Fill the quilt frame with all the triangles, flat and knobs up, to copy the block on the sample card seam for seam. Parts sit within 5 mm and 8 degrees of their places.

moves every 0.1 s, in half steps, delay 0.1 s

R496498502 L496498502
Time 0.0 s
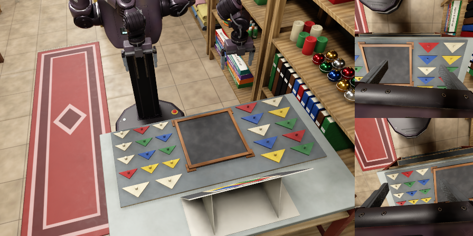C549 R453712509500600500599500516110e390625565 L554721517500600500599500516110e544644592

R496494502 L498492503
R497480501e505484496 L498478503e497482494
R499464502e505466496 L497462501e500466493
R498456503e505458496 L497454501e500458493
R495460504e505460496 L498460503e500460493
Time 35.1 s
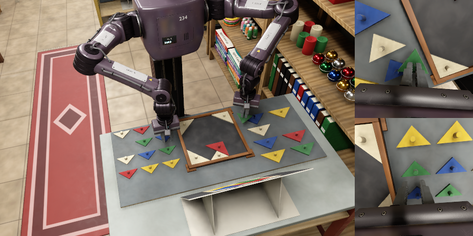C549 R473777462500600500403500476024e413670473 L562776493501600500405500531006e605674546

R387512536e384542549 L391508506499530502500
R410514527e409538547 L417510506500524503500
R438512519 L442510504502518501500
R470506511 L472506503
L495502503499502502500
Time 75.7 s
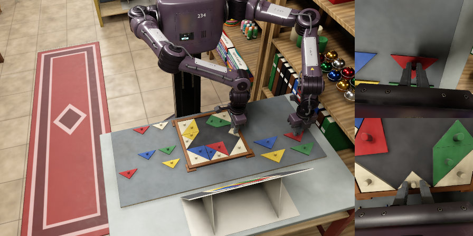C549 R553784480500600500477500597024e486686491 L623786472500600500597500524009e626684539

R474464505500486500500 L475462499500520500500
R447478510500474500500 L451474496501540498500
R417488513500460500500e428468472 L428482491501560498500
R398490517500448500500 L411484488500576500500
R388490518500442500500 L400486488500586500500e474480463
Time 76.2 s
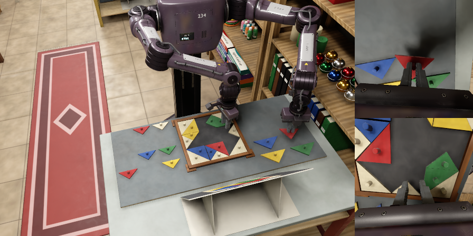C549 R540777482500600500454500589024e475679486 L611778470500600500599500488007e625680538

R384494521500440500500 L397488489500590500500e464480452
R382496521502440501500 L397492489500592500500e461482453
R381498521502438501500 L397494489499592502500
R381502521502438501500 L398496487500592500500
R383502520500440500500e402476518 L396496486500592500500
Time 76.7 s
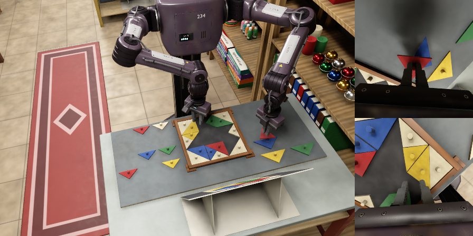C549 R508776487500600500412500548024e447671484 L583776466500600500555500416006e617675527

R383506520500440500500 L395502488500592500500
R384508521502438501500e389508533 L397504489500590500500
R390510519502442501500e380540544 L403506490500586500500
R400512518500448500500e385550554 L413506489499578502500
R423512514499458502500e418534546 L432508492499560502500
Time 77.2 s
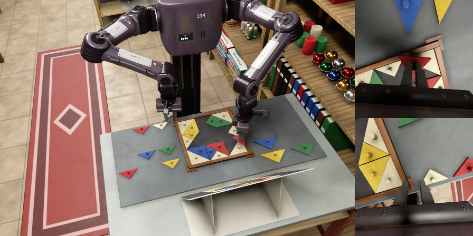C549 R477779492501600500400501494024e416671492 L555778462500600500473501404006e599672513

R447510510499472502500e451522534 L455508496500542500500
R475506506499486502500e475512518 L479506499499522502500
hold
hold
R501498503502500501500
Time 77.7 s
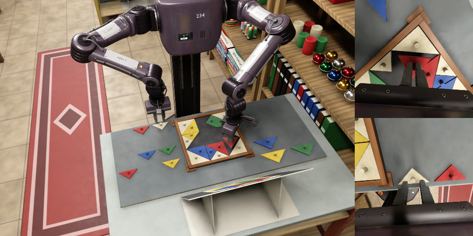C549 R467781494500600499403500476024e402677501 L547779461500600500448500414006e591672509

hold
hold
R502508501 L501510503
R502516501 L502520504
R502518501 L502522504
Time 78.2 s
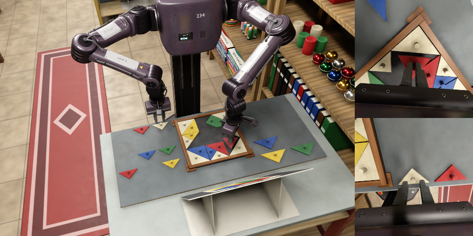C549 R467782494500600500403500476024e403677500 L547781461500600500448500414006e591672509

R502516501 L502516501
R501514503 L501510498
R501510503 L500504496
R502506501 L502502497
R503502502498500499483 L503502499499498497518
